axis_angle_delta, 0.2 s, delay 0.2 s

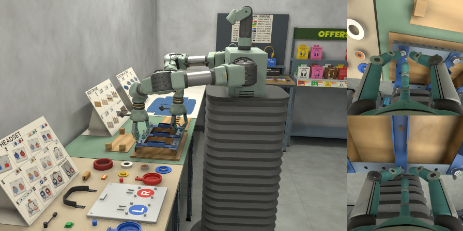R 350 -57 84, 0 0 -100, -55 -83 0, 22, tips 0 -19 147, 16 9 147, -17 9 147. L 538 80 85, 0 0 -100, 55 -83 0, 22, tips 0 19 147, 16 -9 147, -16 -10 147. Base. Camera 276 1729 702, 5 -96 -29, -100 -6 1

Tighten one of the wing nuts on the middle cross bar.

right position: 0.5 0.7 0.0; rotation: 0.00 0.00 1.00 59.6; gripper: 2.2; index: 0.0 0.0 -0.1; middle: 0.0 0.0 0.0
left position: 0.1 0.0 0.0; rotation: 0.00 0.00 1.00 50.3; gripper: 2.2; thumb: 0.0 0.0 0.0; index: -0.1 0.0 0.0; middle: 0.0 0.0 0.0
base: 0.0 0.0 0.0
